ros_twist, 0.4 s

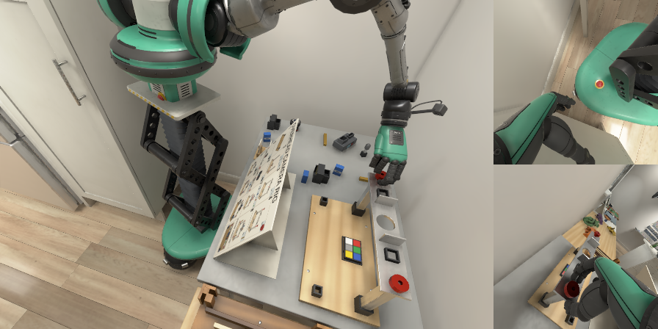R 164 -678 1017, 1 0 -100, -87 -50 -1, 40, tips 15 19 124, 24 74 125, 7 74 126, -10 41 65, -22 40 58. L 70 271 516, -64 5 -76, -74 23 64, 96, tips 15 12 123, 21 -106 124, 4 -106 125, -13 -107 122, -28 -104 102. Base. Camera -420 -652 1484, 54 44 -72, 65 -76 3

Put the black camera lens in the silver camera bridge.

right_twist: {linear: {x: -0.003, y: 0.001, z: 0.092}, angular: {x: 0.00, y: 0.00, z: 0.00}}
right_gripper: {position: 0.052}
right_thumb: {thumb_x: 0.001, thumb_y: -0.019, thumb_z: -0.001}
right_index: {index_x: 0.001, index_y: 0.020, index_z: 0.000}
right_middle: {middle_x: 0.000, middle_y: 0.020, middle_z: 0.000}
right_ring: {ring_x: 0.000, ring_y: -0.003, ring_z: 0.000}
right_little: {little_x: -0.001, little_y: -0.003, little_z: 0.002}
left_twist: {linear: {x: 0.000, y: 0.000, z: 0.000}, angular: {x: 0.00, y: 0.00, z: 0.00}}
left_gripper: {position: 0.096}
left_thumb: {thumb_x: 0.000, thumb_y: 0.000, thumb_z: 0.000}
left_index: {index_x: 0.000, index_y: 0.000, index_z: 0.000}
left_middle: {middle_x: 0.000, middle_y: 0.000, middle_z: 0.000}
left_ring: {ring_x: 0.000, ring_y: 0.000, ring_z: 0.000}
left_little: {little_x: 0.000, little_y: 0.000, little_z: 0.000}
cmd_vel: {linear: {x: 0.000, y: 0.000}, angular: {z: 0.000}}
